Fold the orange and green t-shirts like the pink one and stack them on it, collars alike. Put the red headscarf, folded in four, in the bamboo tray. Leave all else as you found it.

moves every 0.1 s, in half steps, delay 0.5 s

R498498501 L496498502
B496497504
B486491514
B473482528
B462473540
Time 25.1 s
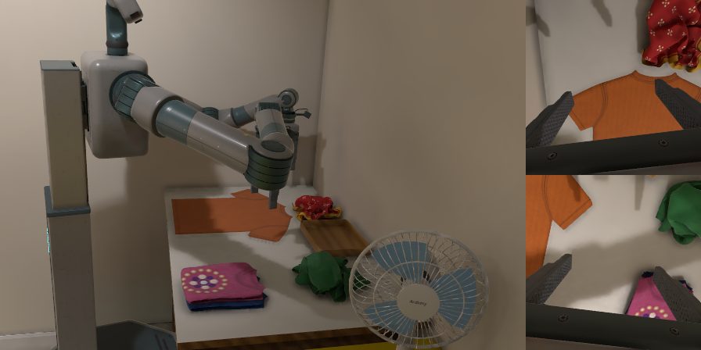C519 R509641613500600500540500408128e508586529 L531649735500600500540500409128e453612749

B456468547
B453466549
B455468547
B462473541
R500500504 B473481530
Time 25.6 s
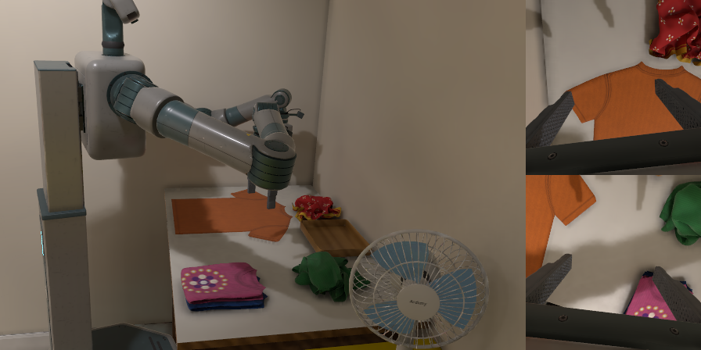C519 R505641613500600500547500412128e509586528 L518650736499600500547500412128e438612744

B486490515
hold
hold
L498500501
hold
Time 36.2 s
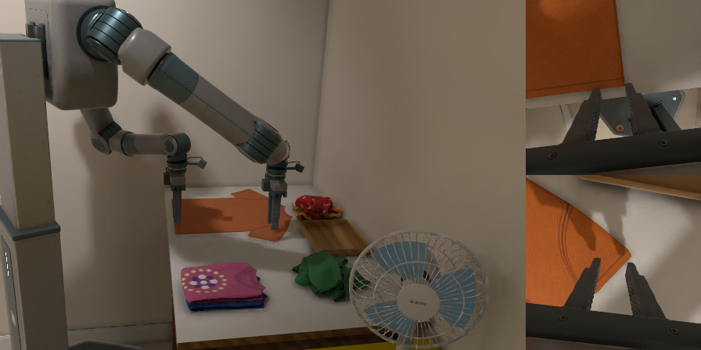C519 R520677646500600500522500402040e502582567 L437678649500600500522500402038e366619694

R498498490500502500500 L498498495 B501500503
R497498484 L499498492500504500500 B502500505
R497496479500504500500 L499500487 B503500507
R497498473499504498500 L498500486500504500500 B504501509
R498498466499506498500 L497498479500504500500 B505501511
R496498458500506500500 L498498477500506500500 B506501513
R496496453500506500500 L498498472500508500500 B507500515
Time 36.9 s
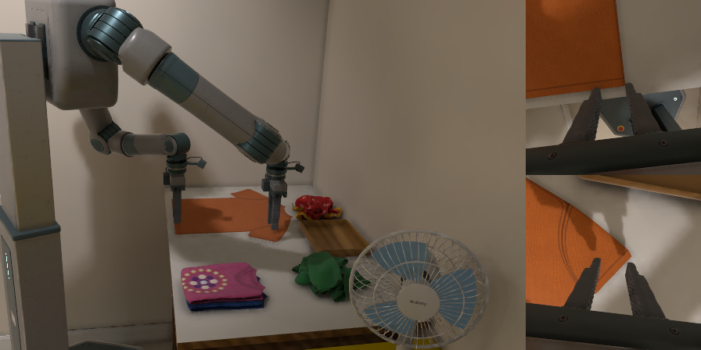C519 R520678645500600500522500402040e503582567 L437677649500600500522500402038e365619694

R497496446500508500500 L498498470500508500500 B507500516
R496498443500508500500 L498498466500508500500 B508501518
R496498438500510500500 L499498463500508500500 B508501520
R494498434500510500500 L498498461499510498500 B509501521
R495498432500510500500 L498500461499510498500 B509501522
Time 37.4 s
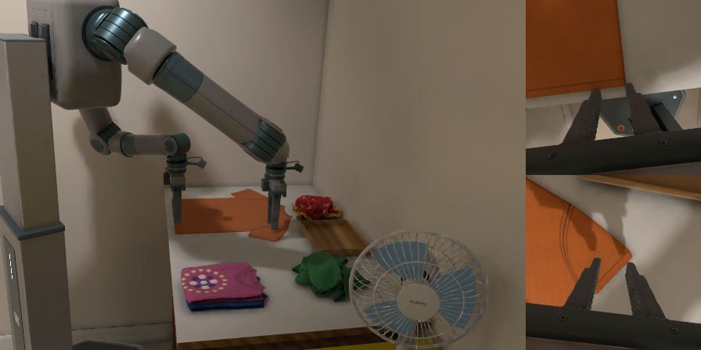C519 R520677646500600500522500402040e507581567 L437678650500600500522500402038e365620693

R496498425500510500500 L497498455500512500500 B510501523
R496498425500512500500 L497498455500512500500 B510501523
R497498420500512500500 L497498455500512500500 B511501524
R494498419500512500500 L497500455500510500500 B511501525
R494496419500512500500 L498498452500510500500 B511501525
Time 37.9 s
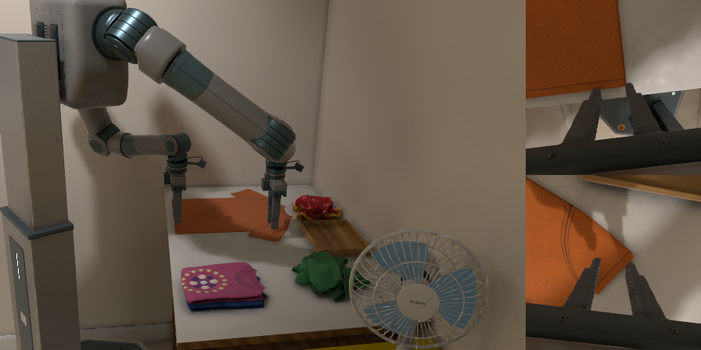C519 R520677647500600500522500402040e513579568 L437677650500600500522500402038e364621692

R494498419498512501500 L498498452500512500500 B510501525
R496498418498512501500 L498498452499512498500 B511501525
R496498418500510500500 L498498452499512498500 B511501525
R497498420500512500500 L496498453500512500500 B511501524
R496498423500512500500 L497498455500512500500 B510501524
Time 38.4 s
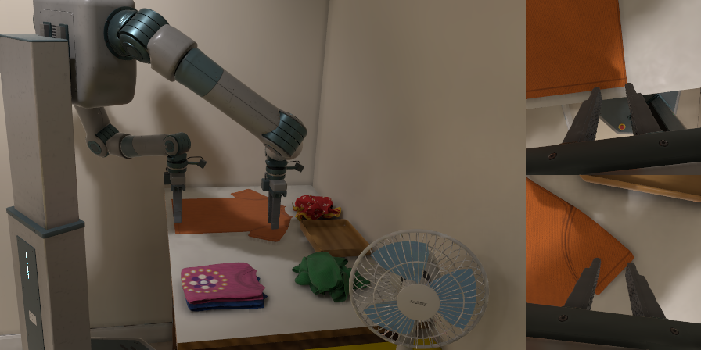C519 R520677647501600500522500402040e520575569 L437678650500600500522500403038e364621691

R495498426500512500500 L497498455500512500500 B510501523
R496498427500510500500 L499500459500510500500 B509501522
R496498429498508501500 L497500460500510500500 B509501521
R495496436500508500500 L498498461500508500500 B508501520
R497498440500508500500 L497498464500508500500 B508501518
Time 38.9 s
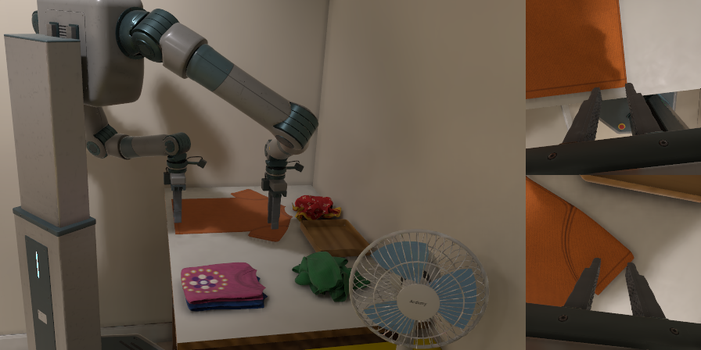C519 R520677647501600500522500402040e527570572 L437678650500600500522500402038e363622689

R497498444500508500500 L498498468500508500500 B507501516
R497498449498508501500 L498498470499508498500 B507501515
R495498456500508500500 L500498476499506498500 B506501513
R496498462500506500500 L499498478500506500500 B505500512
R498498468500504500500 L498498481 B504500509
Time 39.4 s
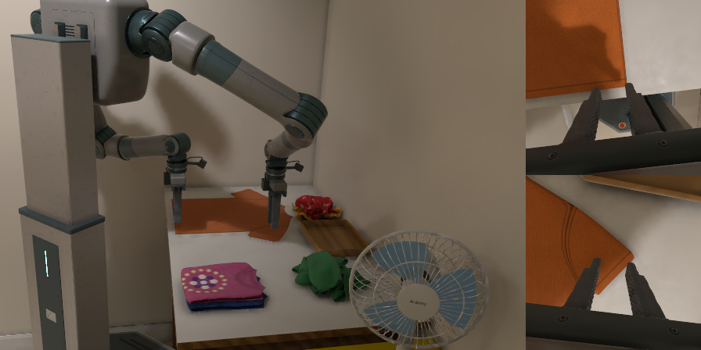C519 R520677647501600500522500403040e533564577 L437678650500600500522500403038e362622688

R497498475 L497498484500504500500 B503500507
R497498479500502500500 L497498488e506498504 B502500505
R497496488500502500500 L497498493e507498506 B501500504
R497496493 Le506498504
hold
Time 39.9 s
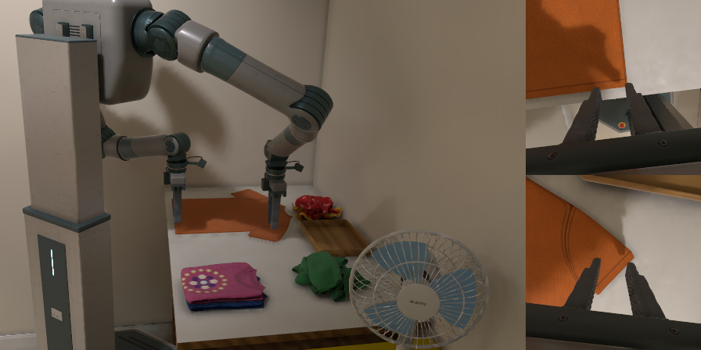C519 R520677647501600500522500402040e536560580 L437678650500600500522500402038e362622687

hold
hold
R499508498 L498510501
R498518496 L499520503
R498526496 L499526503
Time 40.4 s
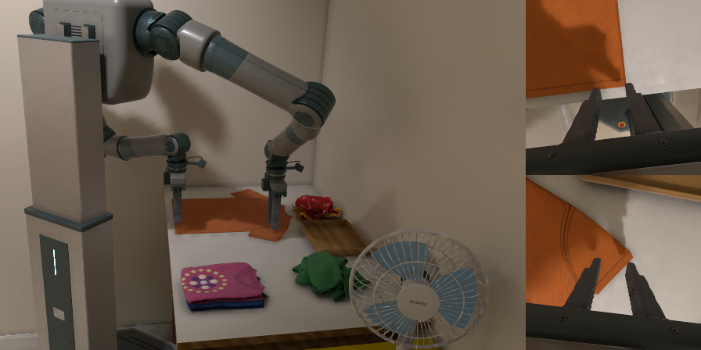C519 R520677646500600500522500402040e537559581 L437677650500600500522500402038e362622688

R498526496 L501526502500502500500
R500524496500502500500 L499524503
R500522496 L499524503
R498520496 L498520501
R497516499 L497518499
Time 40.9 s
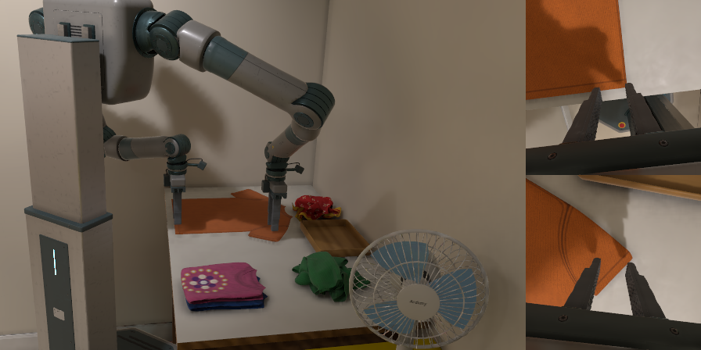C519 R520680646500600500522500402040e536560581 L437680650500600500522500402038e362623688

R497514499 L499514498
R500512500 L497512499
R499510498 L498510501
R497508499 L497510499
R497508499 L497508499
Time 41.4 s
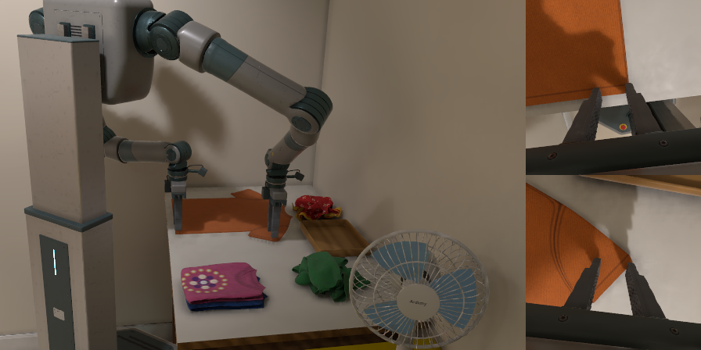C519 R520685645500600500521500402040e535563582 L438685650500600500521500402038e361623687

R497508499 L497508499
L497506499
R497504499
hold
hold
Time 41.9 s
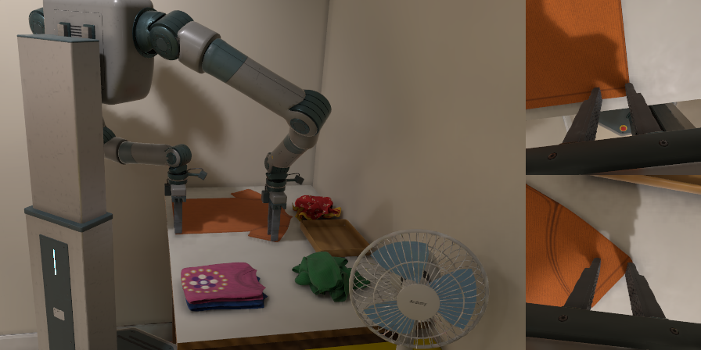C519 R520688645500600500521500402040e535565583 L438688650500600500521500402038e361623687

R496504502500500500494 L498504501500500500494
R497504503500500500490 L497504503500500500490
R496504506 L498504505500500500490
R496504506500500500496 L496504506498500501497
R496504506 L496504506
R496504506500500500495 L496504506500500500495
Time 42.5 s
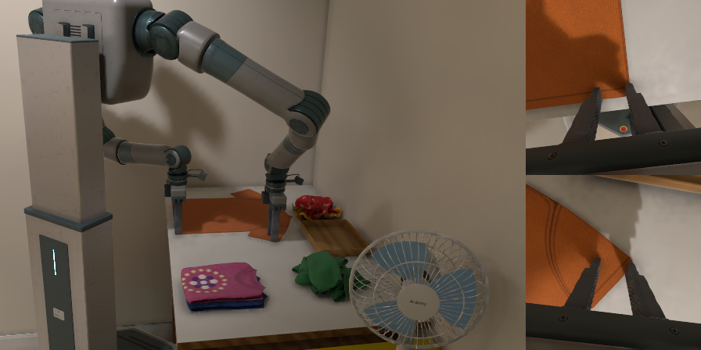C519 R520688645500600500521500402040e535565583 L438689650500600500521500402038e361623687

R496504506 L495504509
R496504506502500499496 L494504507500500500497
R494504507 L495504509
R494504507500500500495 L496504506500500500495
R494504507 L495504509
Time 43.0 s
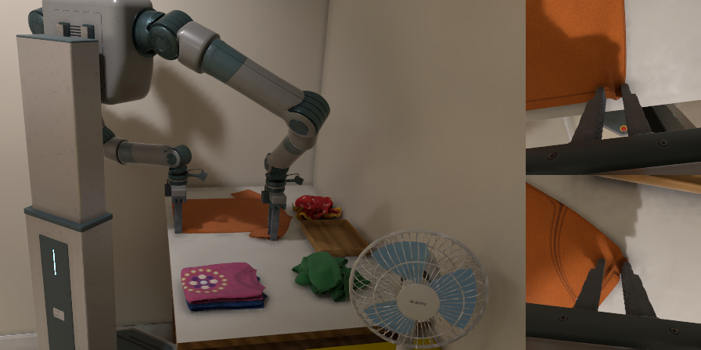C519 R520688646500600500521500402022e534566584 L438689651500600500521500402020e361623687

R496504506500500500496 L496504506500500500497
R496504506 L495504509
R496504506502500499495 L497504508500500500495
R497504508500500500495 L495504509500500500495
R496504506 L497504508
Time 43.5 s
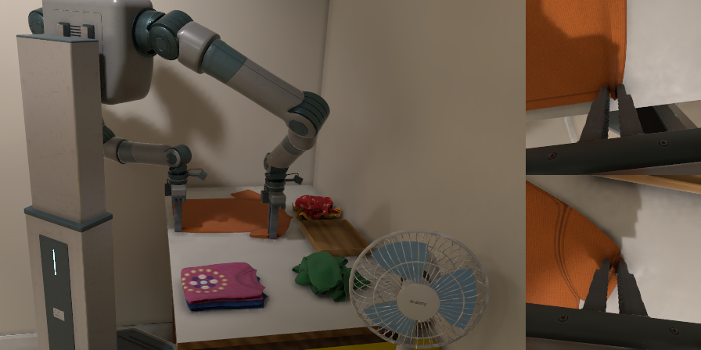C519 R520688648500600500521500402013e534567585 L437689652500600500521500402012e360623688

R496504506 L496504506
hold
R497504503502500499490 L497504503502500499490
R496504502
hold
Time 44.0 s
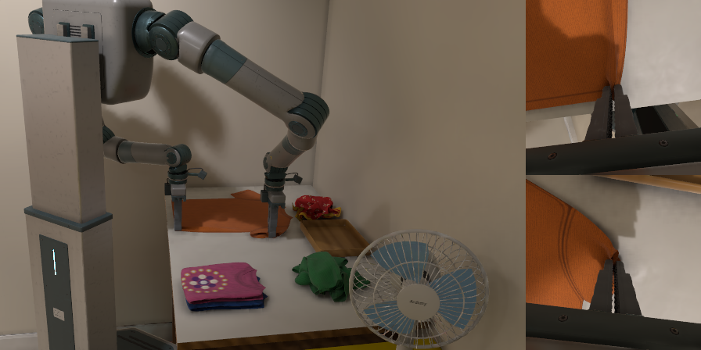C519 R520688648500600500521500402005e534567585 L437689653500600500521500402005e360623689

L496504502
hold
R496502502
R495492504498500501500 L497500503498500501500
R496480506 L497498503
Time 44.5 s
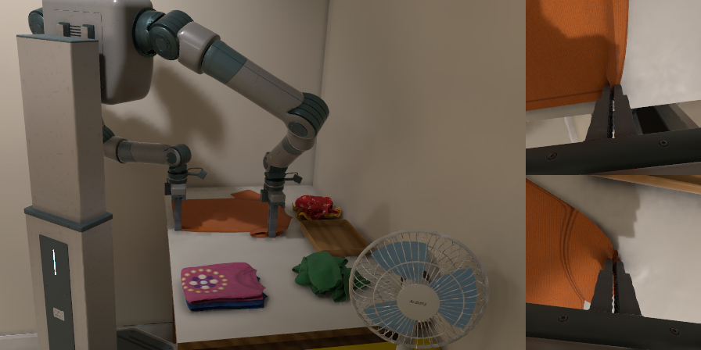C519 R519688649501600500521500402004e534567585 L437689654500600500521500402004e360623689

R496468511496500500500 L496494506496500500500
R496460511495500498500 L495490504495500498500
R492454517495500498500 L495486504495500498500
R491452519493500499500 L495484504495500498500
R492450526493500499500 L497484508495502498500
R492450530493500499500 L497484508493502499500
R490450540493500499500 L496486511493500499500
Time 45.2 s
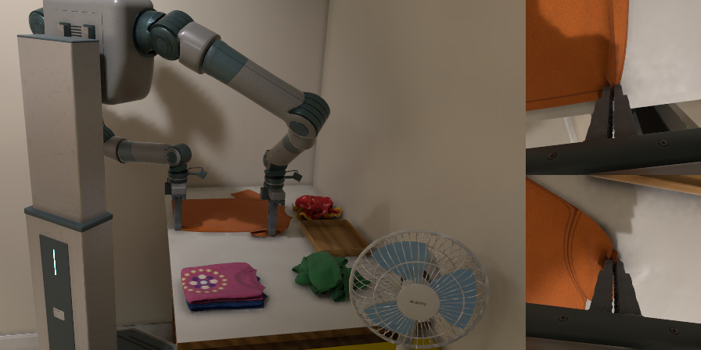C519 R519685651500600499521499402004e535566586 L437688655500600498521498402004e359623690

R488452545493500499500 L496484511493500499500
R486454550490500498500 L494486511492500497500
R485458555490500498500 L493486514492500497500
R483464560490500498500 L494488516490500498500
R483468565490500498500 L495488518490500498500
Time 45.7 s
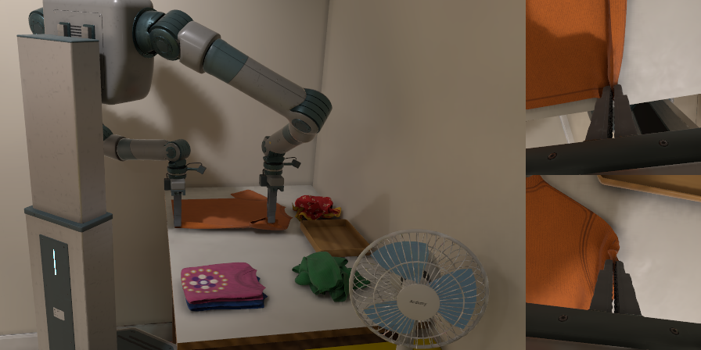C519 R518675656501600494521494402004e537565590 L437685656501600494520493402004e357622693

R483476569492500497500 L495492518491500500500
R484482571492500497500 L493492519492500497500e489494525
R482490572492500497500 L495494518492500497500
R482498572492500497500 L493496519492500497500
R481506570492500497500 L493498519490500498500
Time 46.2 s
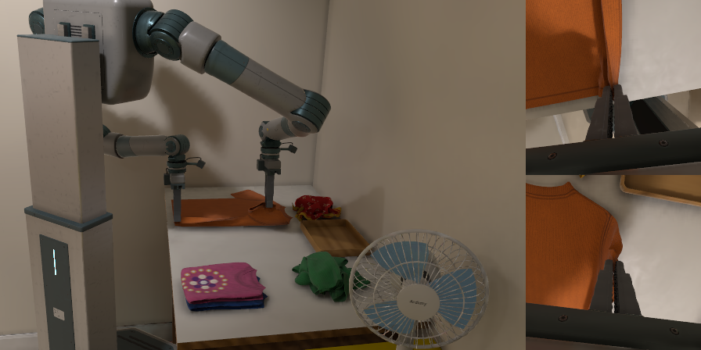C519 R515666668502599487521487403004e536568602 L436682659503599487521487403004e354622697

R482514567492500497500 L495500518490500498500
R483520565492500497500 L494502516490500498500
R485526559492500497500 L494504516493500499500
R485530555492500497500 L493504514493500499500
R487534550492498497500 L497506512493500499500
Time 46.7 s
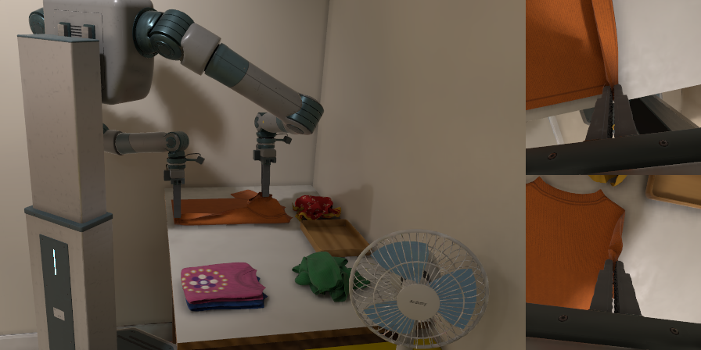C519 R512664683504598481520481404004e533574620 L435681663504598481520481404004e351621701

R489536544 L496508511492500497500
R491538537495500498500 L496508511492500497500
R490540531495500498500 L495506509492500497500
R492540526495500498500 L496506506
R493538523495500498500 L495506504495500498500
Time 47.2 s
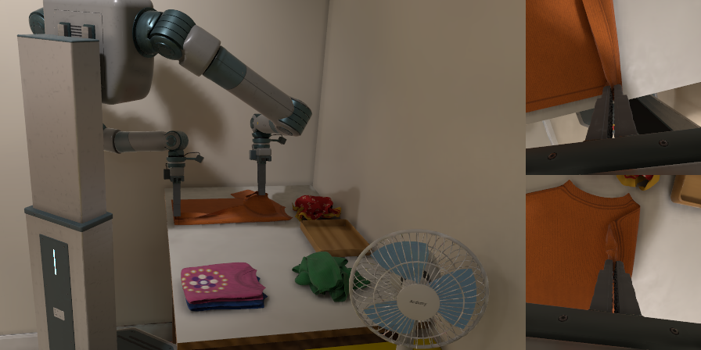C519 R509669697505597474520474406004e525580637 L434682667505597475520474405004e348620704

R495536518495500498500 L497506503495500498500
R495532513495500498500 L496506502495500498500
R497528508 L498506501496500500500
R497516503
hold
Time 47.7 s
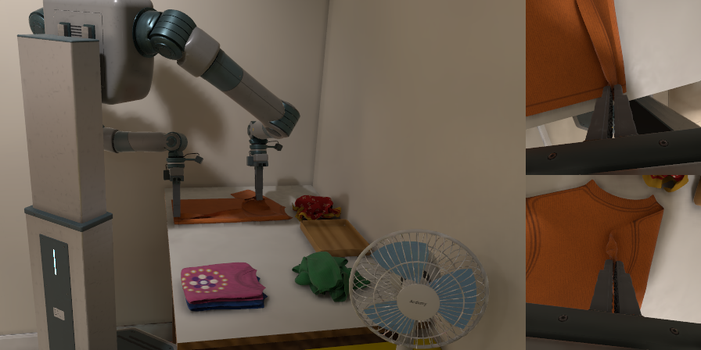C519 R507678705506595470520469407004e518584648 L434684669507595470520469407004e346620705

hold
hold
R497498499
hold
hold
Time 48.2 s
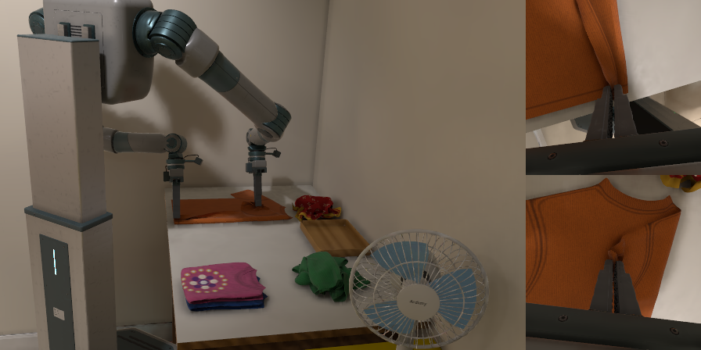C519 R507685707507594467519466408004e513586653 L434685670507594467520466408004e345620705

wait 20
R499498494 L498500496
R499500489 L499500494
R500500487 L499500492
R499500489500500500510 L499500492500500500510
R499498494500500500505 L498500495500500500505
L497498499499500498504
R496496502 L497498503
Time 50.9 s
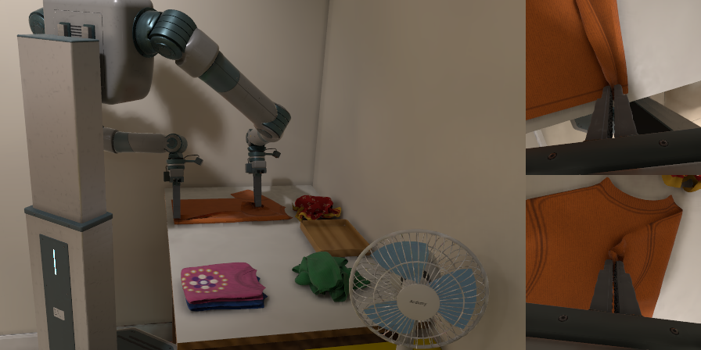C519 R507685707507594467519466408004e514586652 L434685670507594467520466408004e345620705

R497496503499500498516 L496498506500500500510
R497496508 L496498506
R495496509500500500516 L495496509500500500508
R495496513 L497496512
R493496514 L496496515
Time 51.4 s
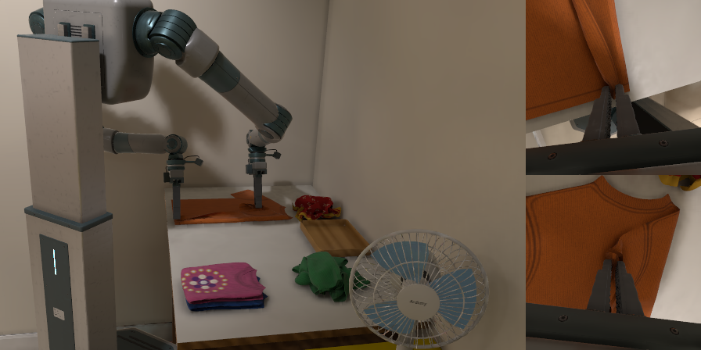C519 R507685705507594467519466408008e514586651 L434685669507594467519466408016e345620705

R494496511
L495498504
hold
hold
hold
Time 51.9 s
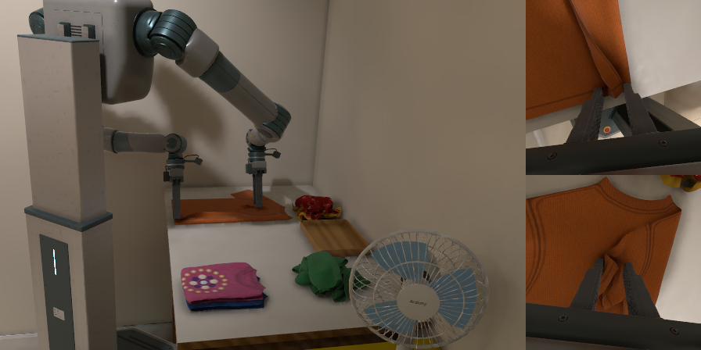C519 R507685707507594467519466408032e513586653 L434685671507594467519466408032e345620706

hold
R499500498509500500505 L498500501510500502504
R498502501519500502509 L498502501520500504508
R499502498525500506500 L498504501527500505500
R496502502527500507504 L498504501528500505505
R499502503529500506500 L499504503528500505500
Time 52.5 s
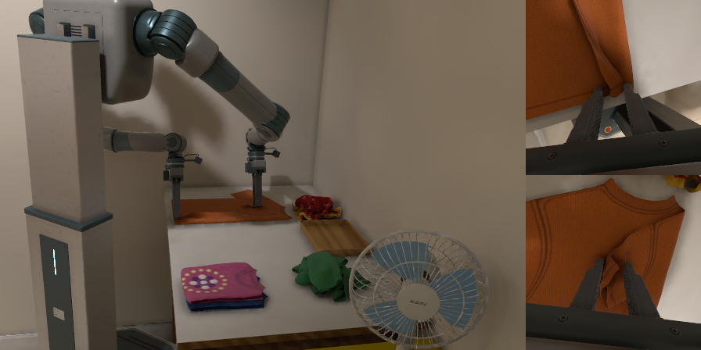C519 R507685709507594467519466408032e513586654 L433685672507594467519466408032e344620707

R495504504528500505505 L498504505529500506505
R496502506528500505500 L496502506529500506500
R494500507527500505500 L496500506527500505500
R496498506520500504500 L494500507
R495498509 L495498509510500502500
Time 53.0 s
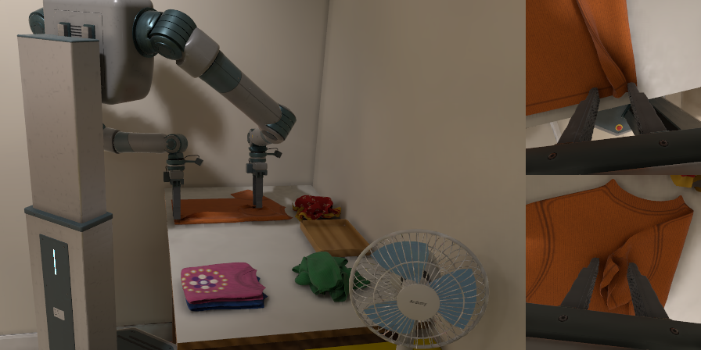C519 R507686709504598481520481404045e517586646 L433686672504598481520481404045e347620705

R495498513 L494500511
R495498518 L494500516
R494498520 L495500518
R492498521 L495498518
R493498523 L493498519
